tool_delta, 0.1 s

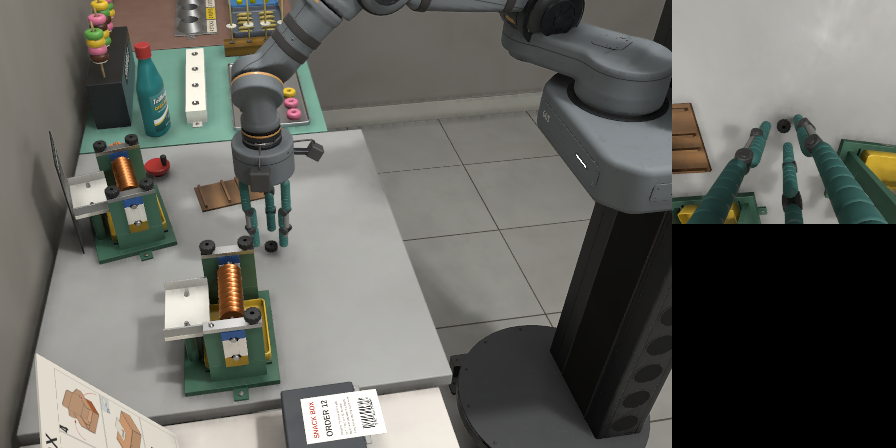R -119 782 918, 0 100 0, 87 0 -50, 42. Base. Camera 821, 0 64 77, 100 0 0

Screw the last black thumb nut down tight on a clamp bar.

R500500518500500500500
